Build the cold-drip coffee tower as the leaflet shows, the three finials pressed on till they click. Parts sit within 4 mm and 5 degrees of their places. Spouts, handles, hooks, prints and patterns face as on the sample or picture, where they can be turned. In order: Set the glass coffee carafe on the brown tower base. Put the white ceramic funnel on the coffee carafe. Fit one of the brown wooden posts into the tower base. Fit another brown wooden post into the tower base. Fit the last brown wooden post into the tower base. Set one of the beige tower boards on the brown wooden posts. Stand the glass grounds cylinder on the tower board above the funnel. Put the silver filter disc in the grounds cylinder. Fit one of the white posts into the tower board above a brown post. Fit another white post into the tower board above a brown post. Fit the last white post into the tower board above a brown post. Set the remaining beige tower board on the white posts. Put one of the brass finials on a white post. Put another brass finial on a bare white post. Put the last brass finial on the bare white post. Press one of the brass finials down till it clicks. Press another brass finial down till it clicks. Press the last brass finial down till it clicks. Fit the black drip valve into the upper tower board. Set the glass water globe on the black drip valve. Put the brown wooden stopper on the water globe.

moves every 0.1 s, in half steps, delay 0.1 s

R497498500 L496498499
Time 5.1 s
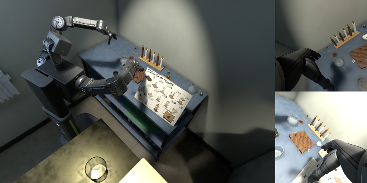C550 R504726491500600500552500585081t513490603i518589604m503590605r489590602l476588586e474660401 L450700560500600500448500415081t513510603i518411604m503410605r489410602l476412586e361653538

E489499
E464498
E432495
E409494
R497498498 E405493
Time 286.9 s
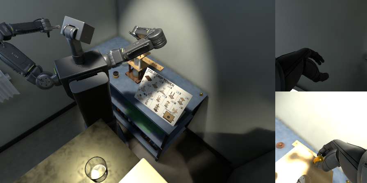C550 R515704554498600503571499570014t513525604i520551605m505553605r492536547l482535543e531633472 L338666526480595525558532425033t512483605i520438606m506438605r491466555l482467550e319618435

R501512497
R499518498
R498518496t500511497m500494498
R498512496
hold
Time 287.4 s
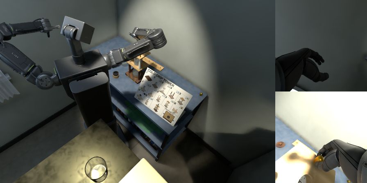C550 R515707554498600503571499571014t513525604i520551605m505552605r492536547l482535543e531634473 L338666526480595525558532425033t512483605i520438606m506438605r491466555l482467550e319618435

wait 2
R501502497
hold
Rt500506499i500497499m500497499
R501500497t500501500i500501500m500500501
R501492497t500499500m500501500
R501480497t500499500i500502500m500502500
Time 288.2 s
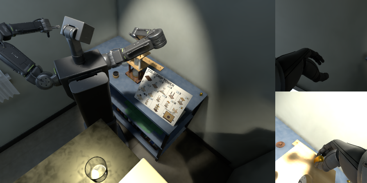C550 R515707554498600503571499570016t513524605i520552605m505553605r492536547l482535543e531634473 L338666526480595525558532425033t512483605i520438606m506438605r491466555l482467550e319618435

R501466497t500498500i500502500m500502500
R499452498t500498500i500503500m500503500
R500444491t500492499i500509500m500507500r500500502l500499503
R500438482t500494500m500507500r500499503
R502440474r500498506l501498505
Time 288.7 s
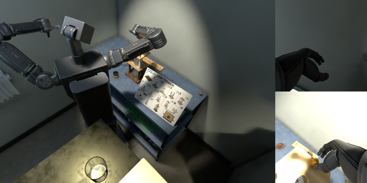C550 R515699554498600503571499570027t512519604i520558605m505559605r492536548l482535544e530632471 L338666526480595525558532425033t512483605i520438606m506438605r491466555l482467550e319618435

R504448473i500503500r500500504l500500503e495492457
R504464478r500500503l500500503e501504468
R501480486r500500502l500500501
Rl500500501
Rm501500500r500500502l500500501
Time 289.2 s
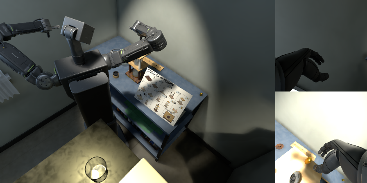C550 R516691550498600504571499570034t512516605i520563605m505562605r492534553l482534548e529631463 L338666526480595525558532425033t512483605i520438606m506438605r491466555l482467550e319618435

hold
R500498496r500499502l501499501
Rr500499501l501499501
B501501495
B502502486
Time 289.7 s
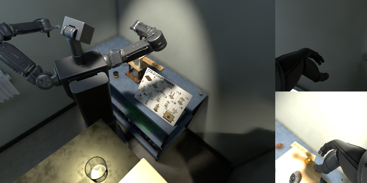C550 R516691550498600503571499570034t512516605i520563605m506562605r492534555l482533550e529631463 L338666526480595525557532425033t512483605i520438606m506438605r491466555l482467550e319618435

B503505474
B505507464
B507509454
B508511446
B508513438
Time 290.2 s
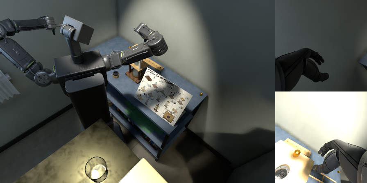C550 R528691536498600504580499559034t512516605i520563605m506562605r492534555l482533550e529631448 L349666539483595528546532417033t512483605i520438606m506438605r491466555l482467550e316618451

B509514431
B511514425
B512515421
B512515419
B512516418
